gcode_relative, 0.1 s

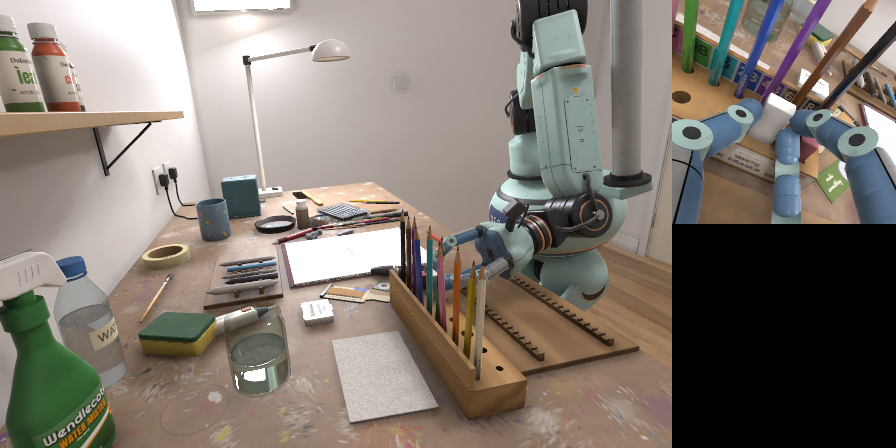R 430 416 66, 97 5 -24, 5 -100 -3, 15, tips 0 -26 152, 10 7 149, -5 6 146. Base. Camera 669 903 328, -16 -94 -30, -98 19 -7

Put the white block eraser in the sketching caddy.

G91 G1 X0.0 Y0.0 Z0.0 A0.0 B0.0 C0.0 S0.0
